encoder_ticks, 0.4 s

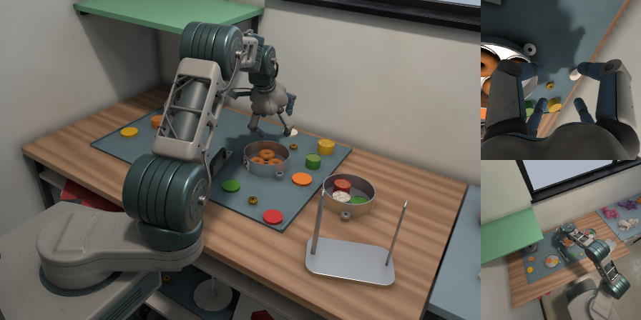R joints 55 -70 41 77 7 35 31, 733 -18 100, 47 2 -88, 82 -36 43, 86, tips 0 -52 157, 53 0 157, 0 53 157, -53 0 157. Torso joints 588. Base. Camera -223 -524 667, 70 46 -55, 56 -83 2
2675,1250,2510,2922,2128,2443,2396,86,0,-52,157,53,0,157,0,53,157,-53,0,157,588,0,0,2048

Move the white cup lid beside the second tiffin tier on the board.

2678,1227,2618,2903,2200,2117,2614,86,0,-52,157,52,0,157,0,53,157,-53,0,157,588,0,0,2048
